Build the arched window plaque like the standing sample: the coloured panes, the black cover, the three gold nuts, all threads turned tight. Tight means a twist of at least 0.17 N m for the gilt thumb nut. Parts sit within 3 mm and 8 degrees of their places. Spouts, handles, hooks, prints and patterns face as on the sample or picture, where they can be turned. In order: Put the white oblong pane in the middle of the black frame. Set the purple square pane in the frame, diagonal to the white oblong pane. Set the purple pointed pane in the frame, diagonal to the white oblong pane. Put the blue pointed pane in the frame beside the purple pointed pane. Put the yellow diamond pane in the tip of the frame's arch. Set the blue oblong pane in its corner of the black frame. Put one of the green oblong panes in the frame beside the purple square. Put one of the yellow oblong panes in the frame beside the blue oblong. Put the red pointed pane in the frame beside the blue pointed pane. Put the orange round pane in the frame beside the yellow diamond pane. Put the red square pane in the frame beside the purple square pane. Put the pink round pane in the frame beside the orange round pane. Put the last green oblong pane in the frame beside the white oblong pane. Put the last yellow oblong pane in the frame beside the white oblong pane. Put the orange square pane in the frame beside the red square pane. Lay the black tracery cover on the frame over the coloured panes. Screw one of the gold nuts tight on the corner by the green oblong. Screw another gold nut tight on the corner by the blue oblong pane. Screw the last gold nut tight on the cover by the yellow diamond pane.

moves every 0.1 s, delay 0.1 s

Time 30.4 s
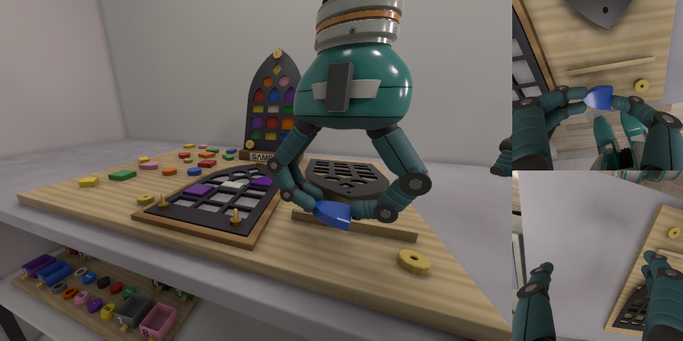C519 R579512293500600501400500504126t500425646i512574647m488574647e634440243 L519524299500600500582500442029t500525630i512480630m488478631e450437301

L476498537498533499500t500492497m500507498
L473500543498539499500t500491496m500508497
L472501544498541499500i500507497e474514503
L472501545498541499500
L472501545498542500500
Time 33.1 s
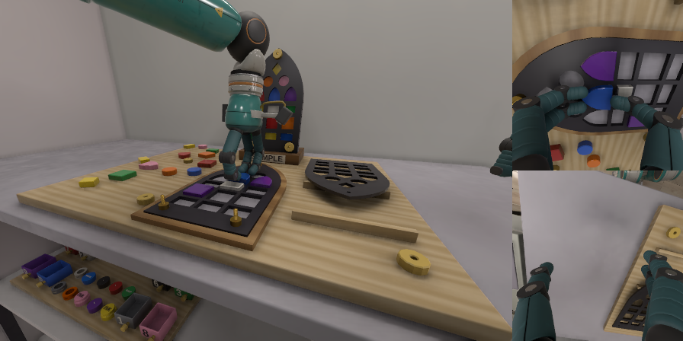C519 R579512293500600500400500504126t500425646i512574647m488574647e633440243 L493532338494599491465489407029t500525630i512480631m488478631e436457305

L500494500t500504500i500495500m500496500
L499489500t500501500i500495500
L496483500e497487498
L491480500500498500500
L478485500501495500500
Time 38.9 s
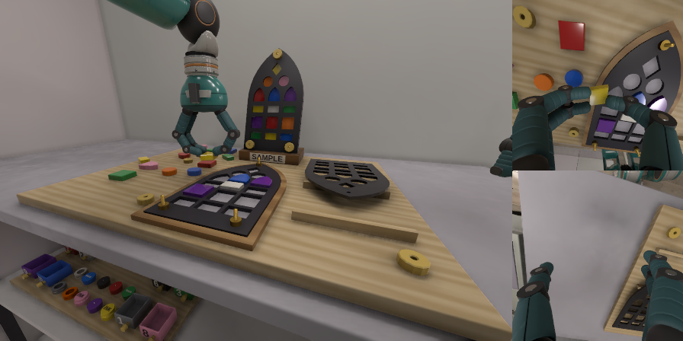C519 R579512293500600500400500504126t500425646i512574647m488574647e633439243 L482523350499600499600501496018t500519630i512484631m488484631e431448303

L542506508500473500500
L527512505500482500500
L514516503501490500500
L504514502
L501509501
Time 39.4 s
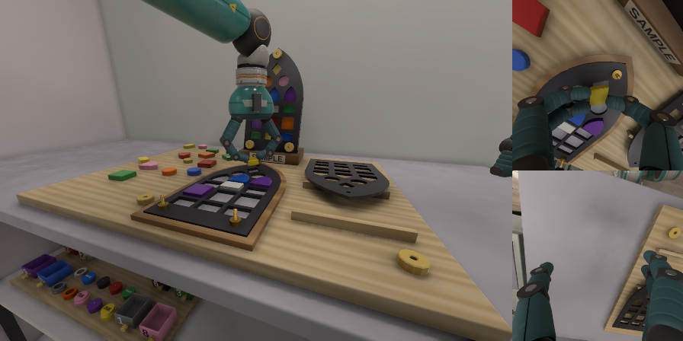C519 R579512293500600500400500504126t500425646i512574647m488574647e633440243 L498529353499600500595501532018t500519630i512484631m488484631e445453305

L500504500500500499500
hold
hold
L500501500498501501500
L501502499496501501500t500492496m500508495
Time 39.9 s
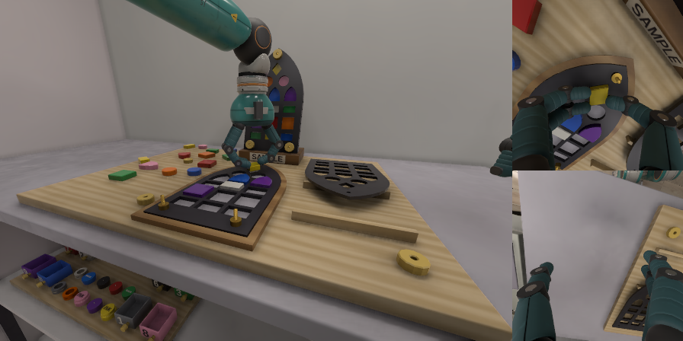C519 R579512293500600501400500504126t500425646i512574647m488574647e634440243 L498530353500600500595500532018t500519630i512484631m488484631e445454305

L502504499
L500504500
L500503500
hold
hold
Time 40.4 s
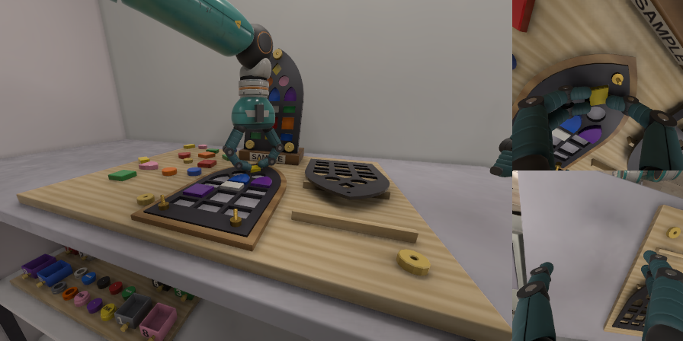C519 R579512293500600500400500504126t500425646i512574647m488574647e634440243 L498532353499600497595502532018t500519630i512484630m488484630e447456305

L500501500t500494497i500504498m500506497
Lt500498499i500501499m500502499
Lt500501500i500499500m500499500
L499499500t500502500i500498500m500498500
L500493500t500504500i500496500m500496500
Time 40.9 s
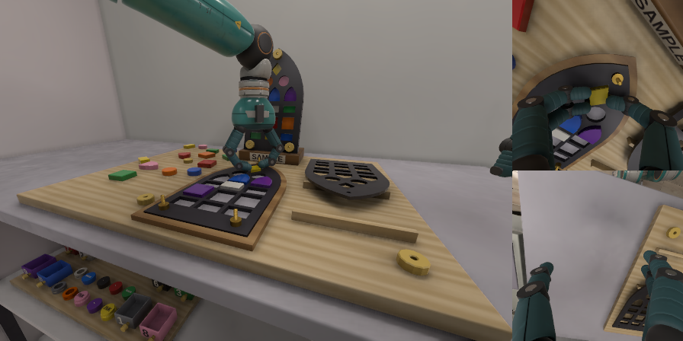C519 R579512293500600500400500504126t500425646i512574647m488574647e633440243 L498532353499600497595502532019t500520630i512484630m488484630e447456305

L500486500i500496500m500496500
L497476501500497500500t500502500
L492469501500493500500
L483470502500485500500t500499500
L473477503500476500500
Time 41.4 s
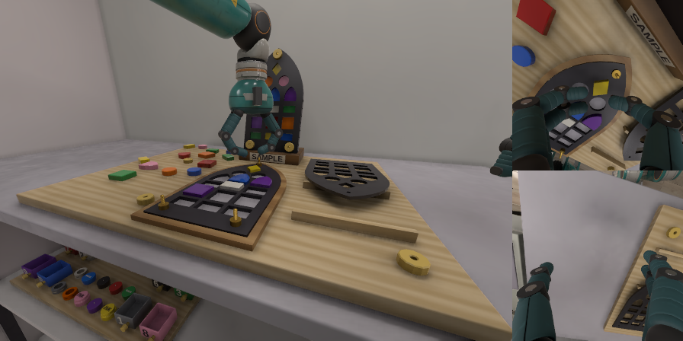C519 R579512293500600501400500504126t500425646i512574647m488574647e633440243 L496521353499600497592502539026t500523630i512480630m488480630e442449304

L464488505501468501500e473484495
L459496505501462501500e470487494
L457499505501460500500e468490493
L456500505500460500500e471492493
L456500506500460500500
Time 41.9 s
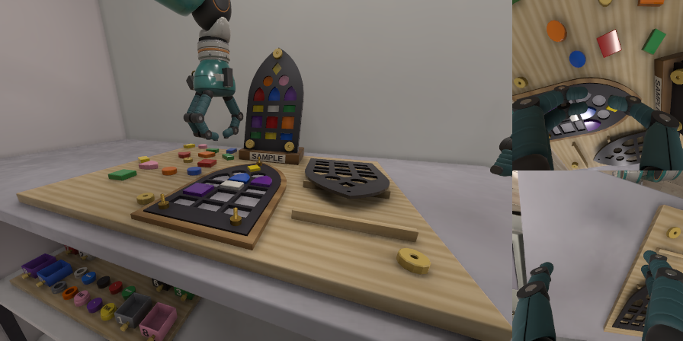C519 R579512293500600501400500504126t500425646i512574647m488574647e634440243 L473516356501600499543501590025t500522630i512479630m488480630e426442300

L457502505500460501500
L459500505501462501500
L464500504501467501500
L474500503500476501500
L484500503500485501500
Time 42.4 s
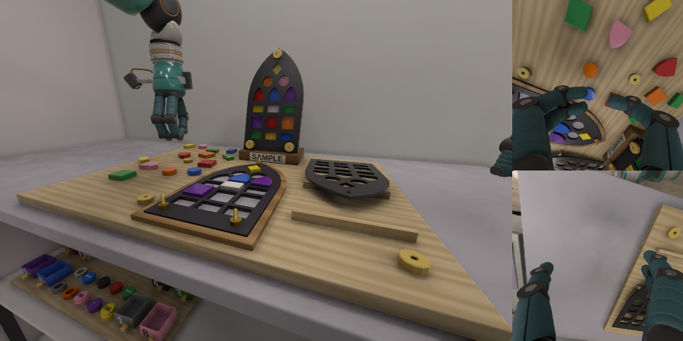C519 R579512293500600501400500504126t500425646i512574647m488574647e634440243 L453517358500600500481500598025t500522630i512479630m488480630e415440296

L493500502500493500500
L498500500500498500500
hold
hold
hold
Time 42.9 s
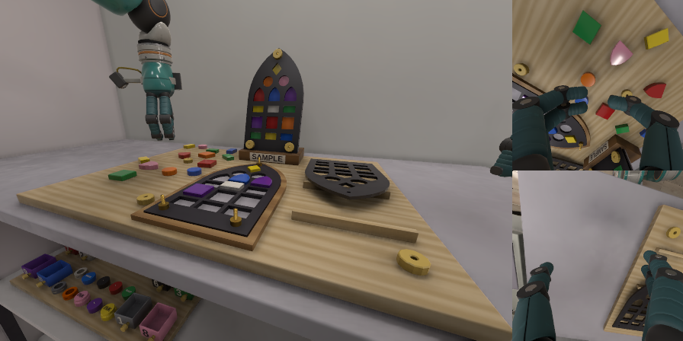C519 R579512293500600500400500504126t500425646i512574647m488574647e634440243 L451517358500600500474500597025t500522630i512479630m488480630e414440296

B500502498
B501505495
B502509491
B503513488
B504517484
B504520481
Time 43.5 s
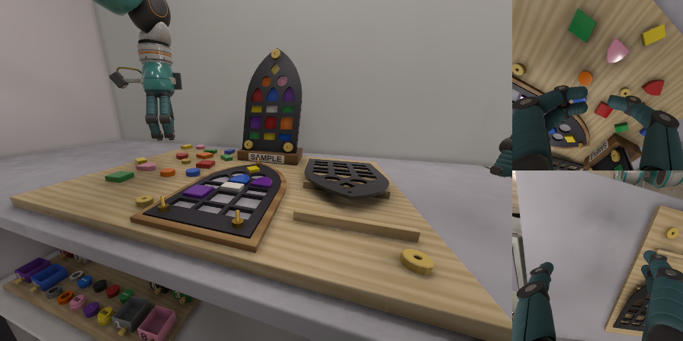C519 R579512293500600501400500504126t500425646i512574647m488574647e633440243 L451517358500600500475500597025t500522630i512479630m488480630e414440296

B505523477
B506526475
B506529472
B507531470
B507533468
